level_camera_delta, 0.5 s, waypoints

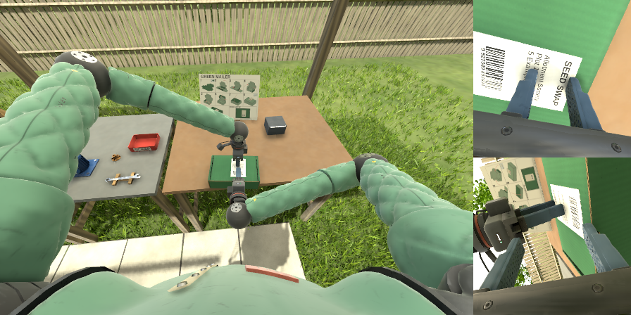R 8 624 402, 0 31 95, 0 95 -31, 70. L 6 668 530, 0 100 3, 0 -3 100, 35. Base. Head 0 50. Camera 755, 0 77 64, 100 0 0

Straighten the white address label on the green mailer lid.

R501500501 L463436505498500500533 B500500500 E500500
